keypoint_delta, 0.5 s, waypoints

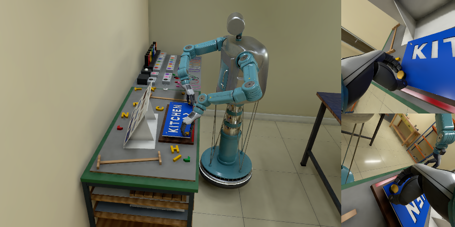R 162 923 1746, 1 100 -2, 36 -2 -93, 41, tips 15 19 124, 24 74 125, 6 74 125. L 123 923 1360, -2 100 -2, 77 3 63, 36, tips 15 -22 124, 24 -72 125, 6 -72 125. Base. Camera 1820, 1 50 86, 100 -2 0

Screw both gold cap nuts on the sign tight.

R499500498464500466544500541t500499500i500501500m500500500 L499500500494500511508499486t500500500i500499500m500500500 B500500500
